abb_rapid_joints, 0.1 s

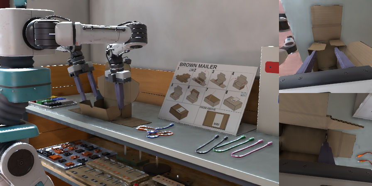R joints 90 30 -103 99 -100 74 -109, 483 -111 67, 14 0 -99, 1 -100 0, 0. L joints 83 42 -93 111 -101 66 -13, 452 92 90, 16 -28 -95, 98 13 13, 71. Torso joints 352. Base. Camera -577 -1350 393, 68 72 -16, 72 -69 0
T_ROB_R: MoveAbsJ [89.8,29.7,-103.2,98.8,-99.6,74.1,-109.4], vmax, fine, tool0;
T_ROB_R: g_MoveTo 0.0;
T_ROB_L: MoveAbsJ [83.1,42.5,-93.4,111.4,-100.8,66.1,-13.5], vmax, fine, tool0;
T_ROB_L: g_MoveTo 71.3;
Set_torso [351.7];
Set_base [0.0,0.0,0.0];

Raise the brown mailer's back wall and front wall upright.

T_ROB_R: MoveAbsJ [89.4,29.3,-103.3,97.7,-99.4,74.0,-110.1], vmax, fine, tool0;
T_ROB_L: MoveAbsJ [81.7,42.2,-94.9,111.0,-103.4,65.0,-13.4], vmax, fine, tool0;
T_ROB_L: g_MoveTo 72.3;
Set_torso [350.4];
